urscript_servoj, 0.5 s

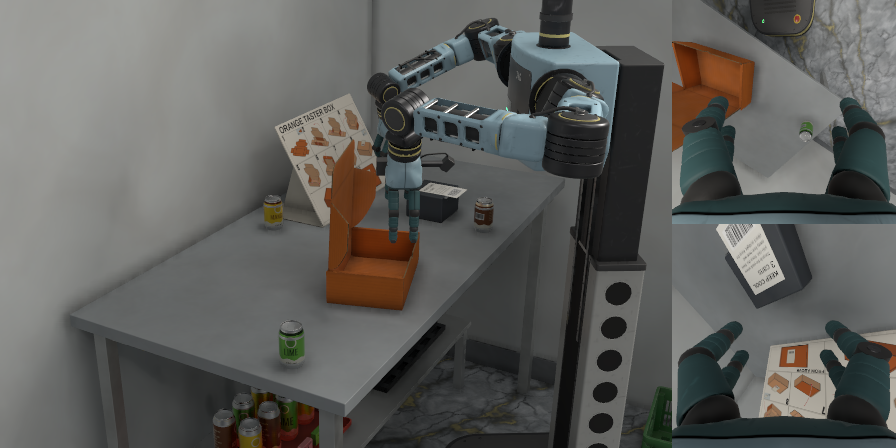R joints 77 91 -99 113 67 -92 -6, 313 -507 186, -24 -38 -90, 80 45 -40, 86, tips 19 -51 131, 19 51 131, -19 51 131, -19 -50 131. L joints 113 81 -110 124 -74 80 132, 381 256 311, 0 -26 -97, 1 97 -26, 112, tips 19 66 131, 19 -66 131, -19 -66 131, -19 66 131. Torso joints 793. Base. Camera 536 1767 922, -2 -92 -38, -100 2 0
servoj([1.3413, 1.5899, -1.7209, 1.9715, 1.1648, -1.6063, -0.1091]) # right
rq_move(59) # right
set_thumb([0.019, -0.051, 0.131]) # right
set_index([0.019, 0.051, 0.131]) # right
set_middle([-0.019, 0.051, 0.131]) # right
set_ring([-0.019, -0.050, 0.131]) # right
servoj([1.9712, 1.4050, -1.9156, 2.1720, -1.2952, 1.3983, 2.2983]) # left
rq_move(0) # left
set_thumb([0.019, 0.066, 0.131]) # left
set_index([0.019, -0.066, 0.131]) # left
set_middle([-0.019, -0.066, 0.131]) # left
set_ring([-0.019, 0.066, 0.131]) # left
set_torso([0.793])
set_base([0.000, 0.000, 0.0000])

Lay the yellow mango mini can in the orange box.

servoj([1.3415, 1.5924, -1.7206, 1.9750, 1.1642, -1.6073, -0.1080]) # right
rq_move(60) # right
set_ring([-0.019, -0.051, 0.131]) # right
servoj([1.9721, 1.4085, -1.9152, 2.1752, -1.2958, 1.3991, 2.2983]) # left
set_base([0.052, -0.014, 0.2945])
